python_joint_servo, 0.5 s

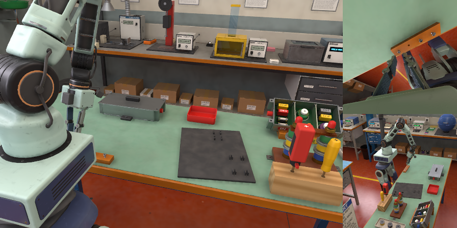R joints 20 37 35 134 -21 34 -133, 276 97 68, -31 9 -95, -26 -97 0, 24. Torso joints 445. Base. Camera -371 -411 555, 87 21 -45, 25 -97 3
arm.servo_j([0.341, 0.643, 0.616, 2.330, -0.359, 0.596, -2.318])
arm.gripper.move(0.024)
torso.move(0.445)
base.move(0.000, 0.000, 0.000)

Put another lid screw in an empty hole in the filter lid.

arm.servo_j([0.293, 0.711, 0.558, 2.318, -0.410, 0.537, -2.286])
